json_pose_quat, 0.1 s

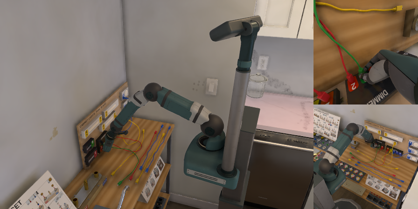R 731 -14 894, 65 -52 -56, -4 71 -70, 0, tips 16 37 124, 16 58 125, 7 45 62. Camera -151 1131 1940, 36 -81 -47, -91 -41 0
{"arm": {"position": [0.731, -0.014, 0.894], "rotation": [0.315, -0.148, 0.870, -0.350], "gripper": 0.000, "thumb": [0.016, 0.037, 0.124], "index": [0.016, 0.058, 0.125], "middle": [0.007, 0.045, 0.062]}}

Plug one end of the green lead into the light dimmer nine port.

{"arm": {"position": [0.735, -0.014, 0.895], "rotation": [0.320, -0.147, 0.868, -0.350], "thumb": [0.017, 0.064, 0.111], "index": [0.022, 0.031, 0.112]}}
